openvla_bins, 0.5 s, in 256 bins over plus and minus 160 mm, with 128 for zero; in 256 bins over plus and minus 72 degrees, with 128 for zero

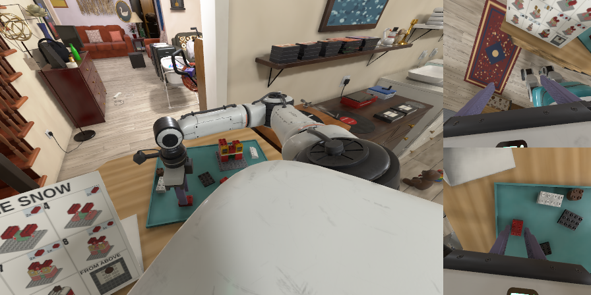R -128 162 553, 0 76 65, -8 -64 76, 39. L -301 251 -64, 0 76 65, 50 -56 66, 128. Base. Head -60 40. Camera 533, 0 -76 -65

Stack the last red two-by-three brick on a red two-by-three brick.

129 143 140 128 128 128 78 128 128 128 128 128 128 255 128 128 128 128 128
